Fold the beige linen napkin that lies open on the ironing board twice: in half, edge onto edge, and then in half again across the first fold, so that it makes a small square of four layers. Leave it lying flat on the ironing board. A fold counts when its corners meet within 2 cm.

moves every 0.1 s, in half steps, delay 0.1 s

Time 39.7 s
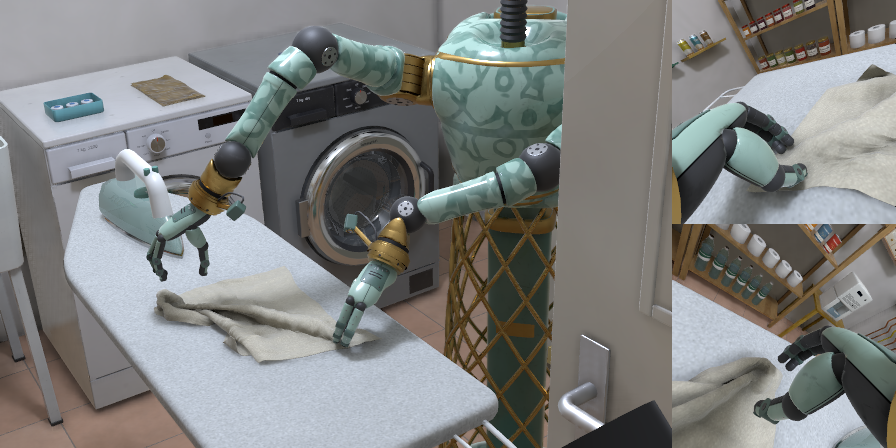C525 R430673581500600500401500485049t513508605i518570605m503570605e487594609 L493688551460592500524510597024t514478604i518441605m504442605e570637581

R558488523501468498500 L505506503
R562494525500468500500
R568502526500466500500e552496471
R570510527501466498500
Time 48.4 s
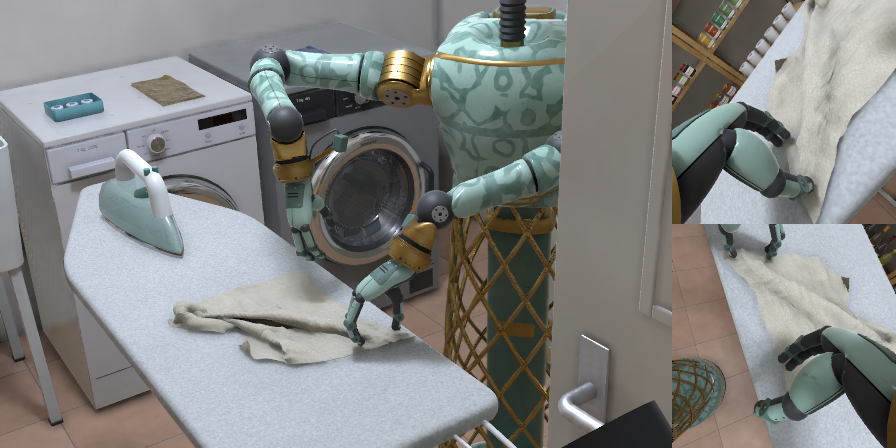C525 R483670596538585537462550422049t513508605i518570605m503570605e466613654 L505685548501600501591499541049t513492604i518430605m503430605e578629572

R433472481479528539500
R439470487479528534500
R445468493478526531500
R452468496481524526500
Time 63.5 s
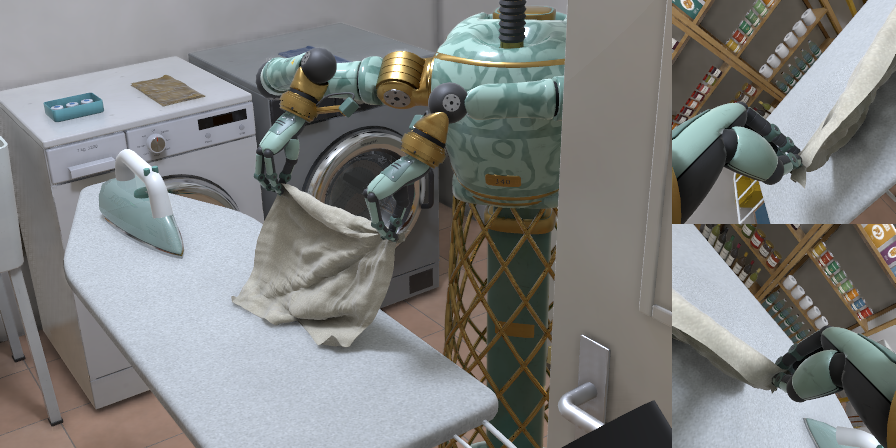C525 R470645598500600500420500441000t512541601i519546605m504547603e467621661 L511645550500600500587500548000t515468603i518458605m504465604e587606568

R527424505 L529424509500496500500
R524432506500498500500 L527432508500496500500
R520446504 L521448507500496500500
R514462503500498500500 L518462505
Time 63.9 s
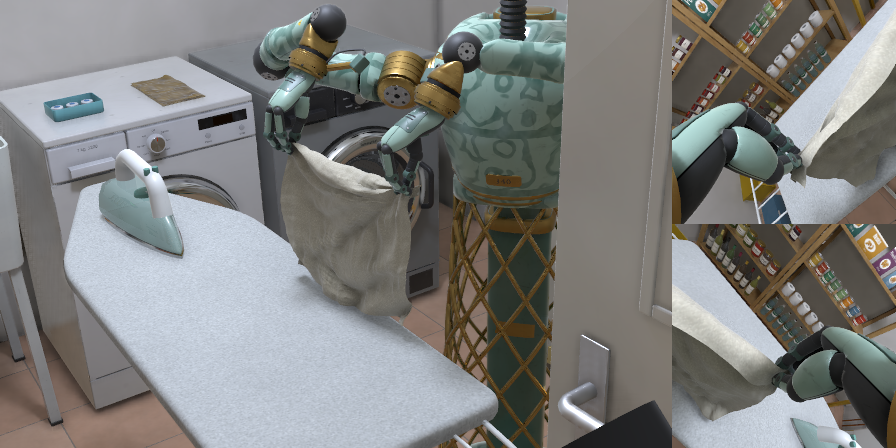C525 R475629599500600499421499439000t512541601i518546605m504547603e467610657 L516629552500600500586500551000t515468603i518458605m504465604e591597569

R508480502 L511480504
hold
R504500502
hold
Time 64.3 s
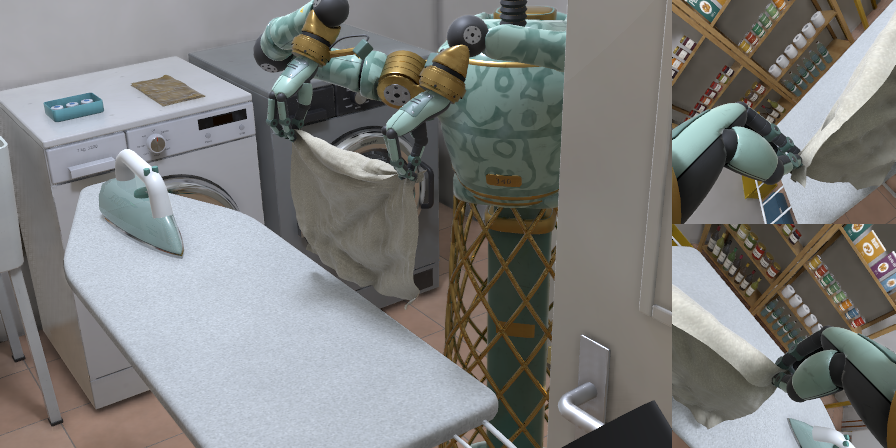C525 R476625599500600500421500438000t512541601i518546605m504547603e468606656 L517625552500600500586500552000t515468603i518458605m504465604e592595570

L504500502
hold
hold
R505500503
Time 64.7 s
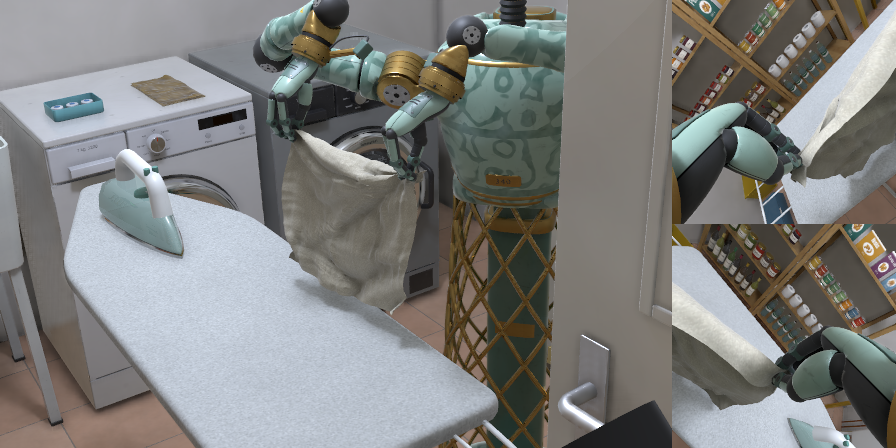C525 R476625600500600500421500438000t512541601i518546605m504547603e468606656 L517625552500600500586500552000t515468603i518458605m504465604e592595570

hold
hold
hold
hold
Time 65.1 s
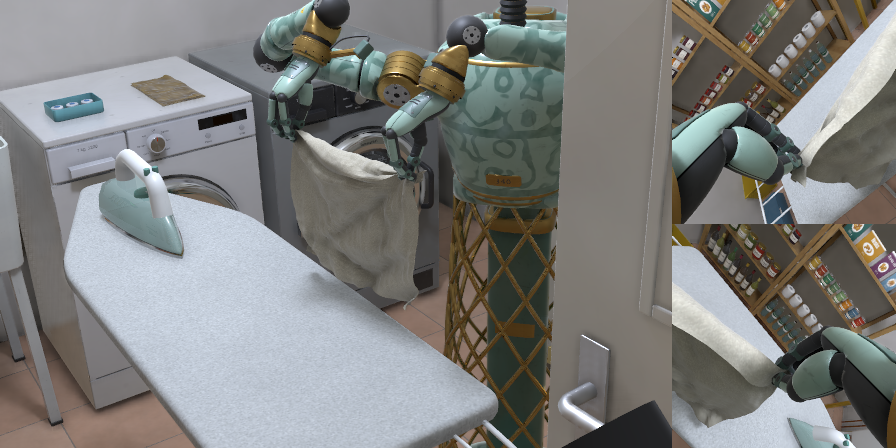C525 R476625600500600500421500438000t512541601i518546605m504547603e468606656 L517625552500600500586500552000t515468603i518458605m504465604e591595570

hold
hold
hold
hold
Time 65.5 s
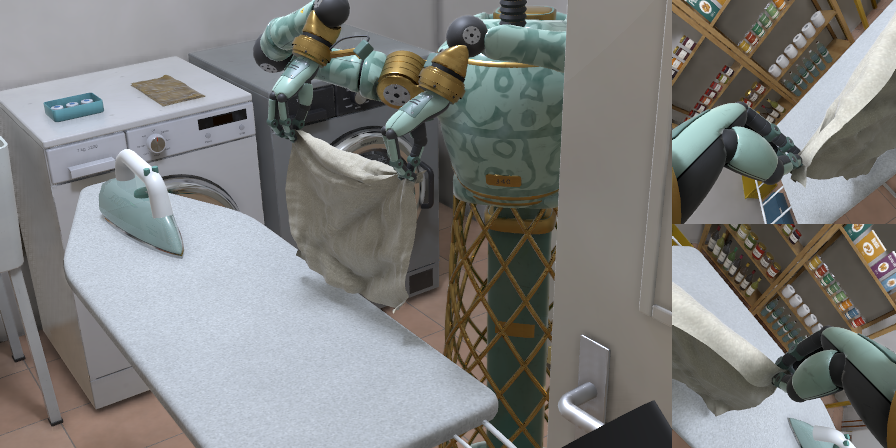C525 R476625600500600500421500438000t512541601i518546605m504547603e468606656 L517625552500600500586500552000t515468603i518458605m504465604e591595570

hold
hold
hold
hold
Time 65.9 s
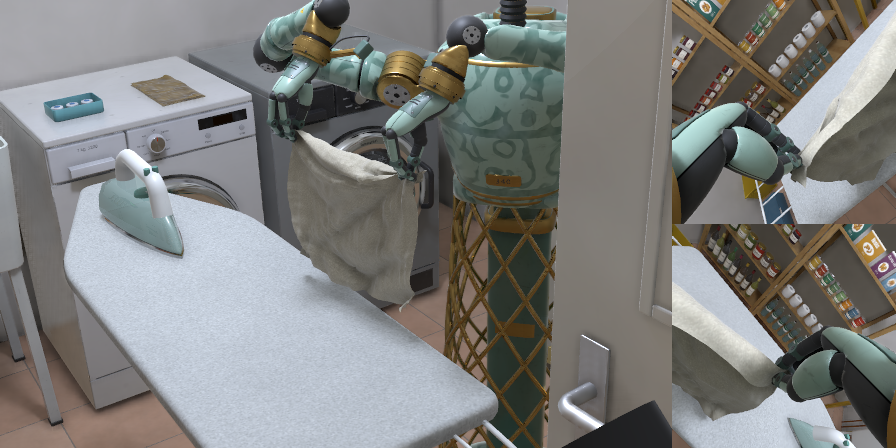C525 R476625600500600500421500438000t512541601i518546605m504547603e468606656 L517625552500600500586500552000t515468603i518458605m504465604e591595570

hold
hold
hold
hold
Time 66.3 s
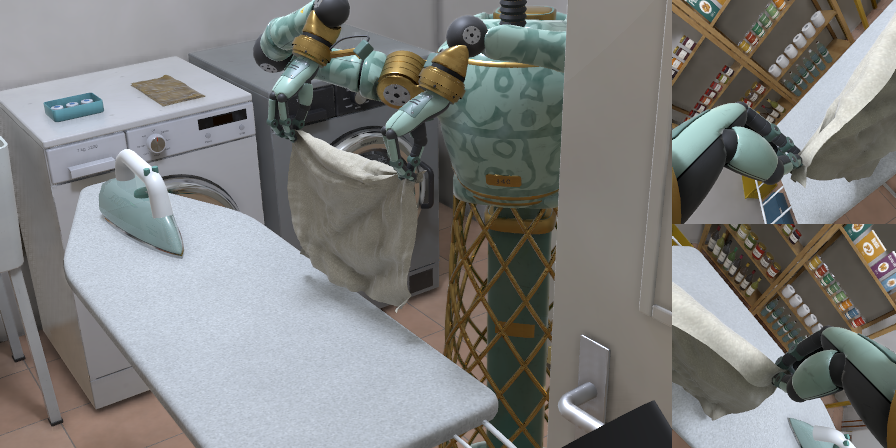C525 R476625600500600500421500438000t512541601i518546605m504547603e468606656 L517625552500600500586500552000t515468603i518458605m504465604e591595570

hold
hold
hold
hold
hold
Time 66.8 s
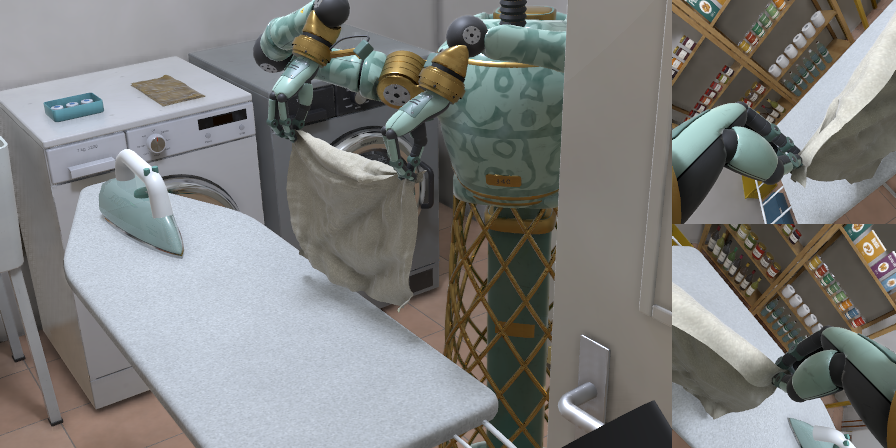C525 R476625600500600500421500438000t512541601i518546605m504547603e468606656 L517625552500600500586500552000t515468603i518458605m504465604e591595570

hold
hold
hold
R516502513504500497500 L517504514
R529506523505500496500 L532510524
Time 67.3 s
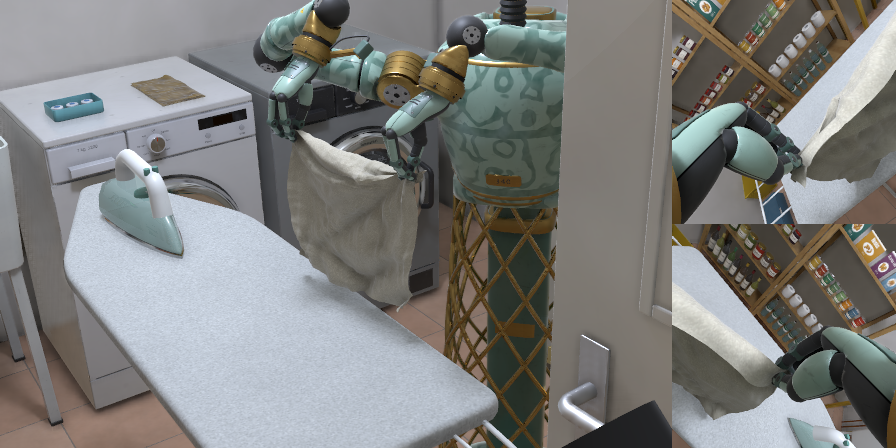C525 R477625600500600500421500438000t512541601i518546605m504547603e468606656 L517625553500600500586500552000t515468603i518458605m504465604e591595570

R535512528507500492500 L538514530
R535520528509500491500 L538520530
R517530514508500493500 L521530516
R497538496506500494500 L499540497500500500500
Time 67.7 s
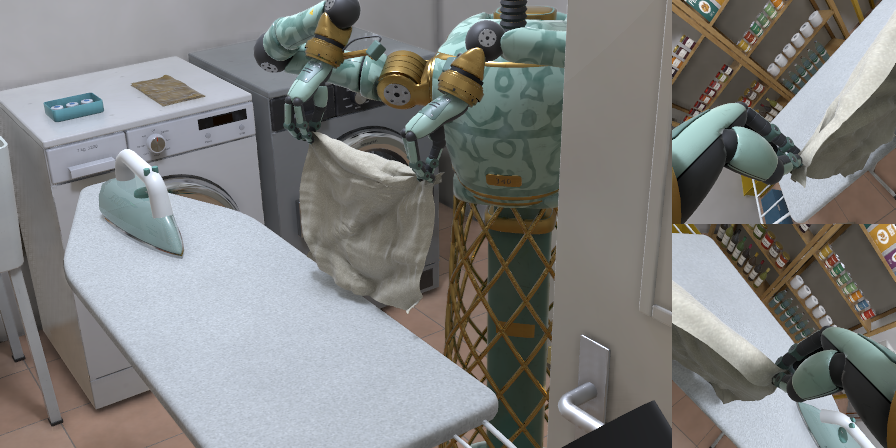C525 R483629605505600505422507438000t512541601i519546605m504547603e468607657 L525629558500600500586501552000t515468603i518458605m504465604e600594568

R480538482 L479540484495500504500
R469532474499500502500 L471532475491500509500
R466520470495500504500 L468520471487500516500
R467510468494500506500 L468510471482500520500e488526493
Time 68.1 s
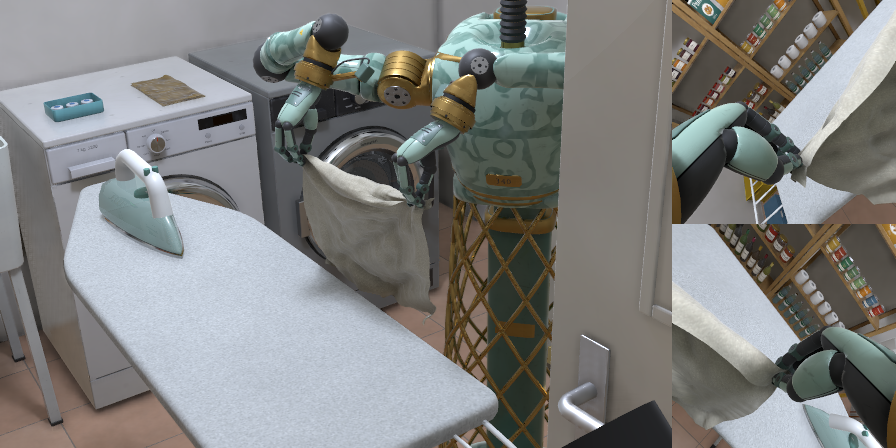C525 R478637601507600507422510439000t512541601i519546605m504547603e467611657 L519637553495600495585507552000t515468603i518458605m504465604e598598566

R467504468493500508500 L471506470480500523500
R464504469493500508500 L469504469480500523500
R464506469493500508500 L466508470480500523500
R464512469493500508500 L466514470479500522500
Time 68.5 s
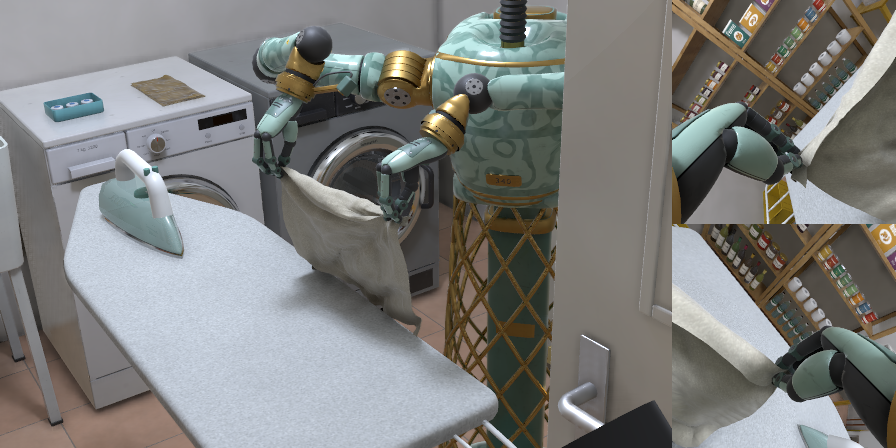C525 R469638593502600503421503438000t512541601i519546605m504547603e467612656 L511638546479596481583528549000t515468603i518458605m504465604e596603565

R466520470493500508500 L469522474480500523500
R471528475493500508500 L472530476481500522500
R476534478494500506500 L478536479482500520500
R479538480493500505500 L481540480482500520500
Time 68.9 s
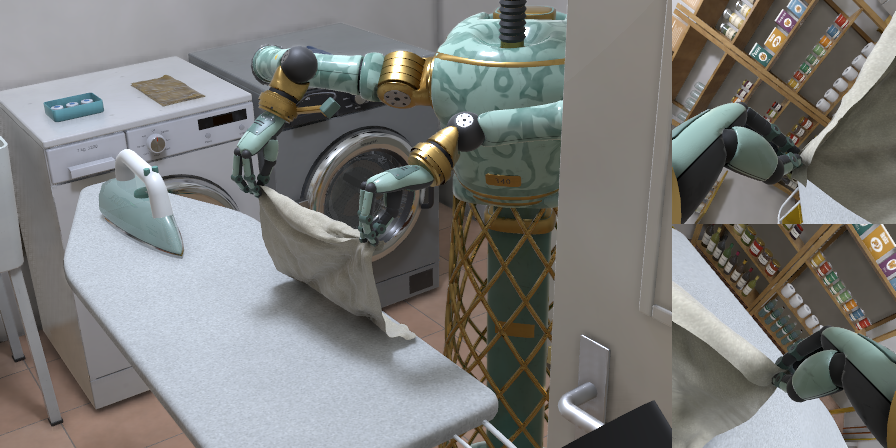C525 R461644586497600499421497438000t512541601i519546605m504547603e466612655 L502644539464588468576548544000t515468603i518458605m504465604e593610564

R480542482492500507500 L483544481482500520500
R481544485493500508500 L484546484483500518500
R483544486493500508500 L483546486487500516500
R484544484493500508500 L485544485487500516500
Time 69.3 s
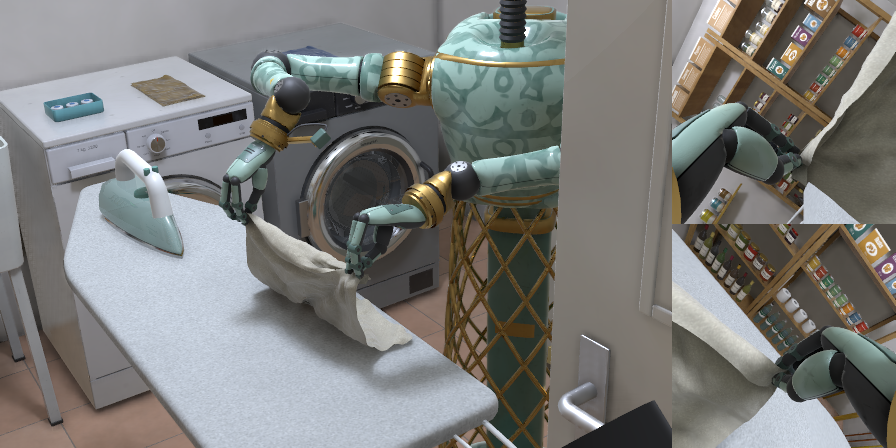C525 R456653582492600494422490439000t512541601i518546605m504547603e466615655 L497653534452577458569563537000t515468603i518458605m504465604e591625564

R484544484492500510500 L485546485485500515500
R486544488491500509500 L487546486486500513500
R490540490492500507500 L490538490489500512500e470562543
R492530493494500506500 L495530493492500510500
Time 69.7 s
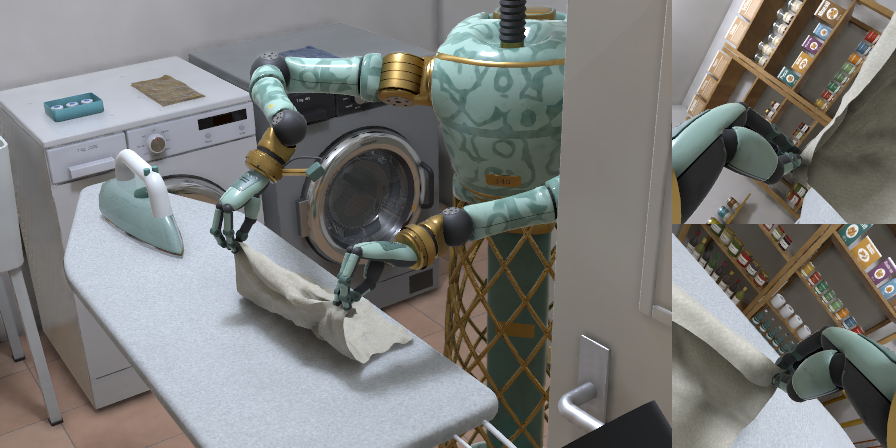C525 R452663578486598488422482440000t512541601i518546605m504547603e466616653 L493663530445568451562573531000t515468603i518458605m504466603e586639570

R496516498 L501520498495500504500
L504504502
hold
hold
